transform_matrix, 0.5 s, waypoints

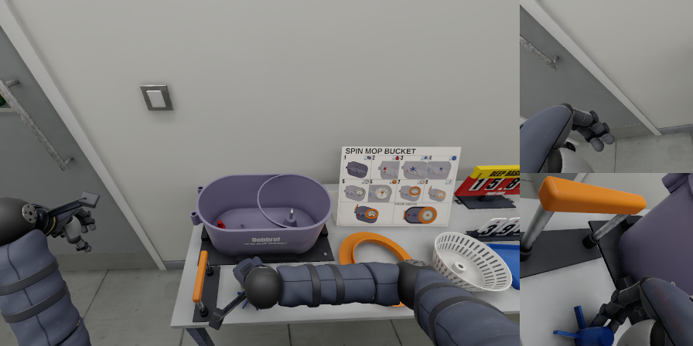R 377 -10 43, -4 -19 -98, 88 45 -13, 20, tips 15 29 125, 24 64 126, 6 64 126, -10 40 66, -21 39 60. L 469 379 222, 0 -1 -100, -92 -39 0, 47, tips 15 -16 124, 24 -78 125, 6 -78 125, -10 -40 66, -21 -38 59. Base. Camera 134 -9 675, 76 -8 -65, -11 -99 0
right matrix: -0.469 0.882 -0.043 0.377 0.870 0.453 -0.193 -0.010 -0.151 -0.128 -0.980 0.043; gripper: 0.020; thumb: 0.015 0.029 0.125; index: 0.024 0.064 0.126; middle: 0.006 0.064 0.126; ring: -0.010 0.040 0.066; little: -0.021 0.039 0.060
left matrix: 0.393 -0.920 -0.002 0.469 -0.920 -0.393 -0.005 0.379 0.004 0.004 -1.000 0.222; gripper: 0.047; thumb: 0.015 -0.016 0.124; index: 0.024 -0.078 0.125; middle: 0.006 -0.078 0.125; ring: -0.010 -0.040 0.066; little: -0.021 -0.038 0.059
base: 0.000 0.000 0.000

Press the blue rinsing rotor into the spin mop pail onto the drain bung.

right gripper: 0.003; thumb: 0.017 0.045 0.120; index: 0.022 0.056 0.123; middle: 0.006 0.058 0.123; ring: -0.010 0.040 0.064; little: -0.021 0.039 0.058
left index: 0.024 -0.079 0.125; little: -0.021 -0.039 0.059
